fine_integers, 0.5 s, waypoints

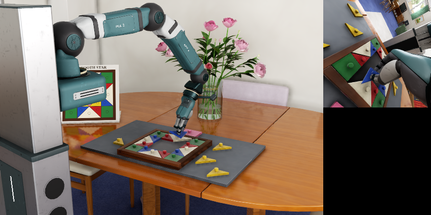R 545 -50 781, 1 27 -96, -96 -26 -8, 3, tips 15 34 124, 16 60 125, 7 44 69. Base. Camera -628 -1034 1338, 70 65 -29, 68 -73 -1
54501,-5023,78122,-23156,17630,2296,325,1525,3386,12414,1556,6022,12511,666,4400,6918,0,0,0

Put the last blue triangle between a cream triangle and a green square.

54300,-5395,74886,-22839,19240,2368,0,1540,3726,12337,1656,5716,12420,654,4388,6863,103,0,4
